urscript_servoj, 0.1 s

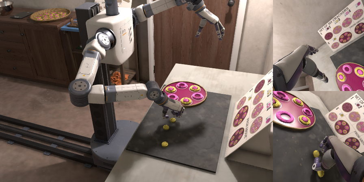R joints 35 73 -47 111 75 -48 -3, 501 -314 30, 1 0 -100, 82 58 1, 25, tips 16 19 106, 16 75 107, 6 44 74, -10 40 66, -21 39 59. L joints 113 14 -85 82 76 -90 68, 599 -15 356, 0 0 -100, -100 0 0, 96, tips 15 12 123, 21 -106 124, 4 -106 125, -13 -107 122, -28 -104 102. Torso joints 641. Base. Camera 781 -1353 894, -35 76 -54, 92 38 -6
servoj([0.6112, 1.2744, -0.8205, 1.9420, 1.3056, -0.8362, -0.0494]) # right
rq_move(188) # right
set_thumb([0.016, 0.019, 0.106]) # right
set_index([0.016, 0.075, 0.107]) # right
set_middle([0.006, 0.044, 0.074]) # right
set_ring([-0.010, 0.040, 0.066]) # right
set_little([-0.021, 0.039, 0.059]) # right
servoj([1.9643, 0.2437, -1.4804, 1.4314, 1.3247, -1.5648, 1.1789]) # left
rq_move(0) # left
set_thumb([0.015, 0.012, 0.123]) # left
set_index([0.021, -0.106, 0.124]) # left
set_middle([0.004, -0.106, 0.125]) # left
set_ring([-0.013, -0.107, 0.122]) # left
set_little([-0.028, -0.104, 0.102]) # left
set_torso([0.641])
set_base([0.000, 0.000, 0.0000])

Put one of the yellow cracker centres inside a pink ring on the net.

servoj([0.6117, 1.2738, -0.8220, 1.9444, 1.2939, -0.8405, -0.0393]) # right
set_index([0.017, 0.074, 0.107]) # right
set_ring([-0.010, 0.041, 0.065]) # right
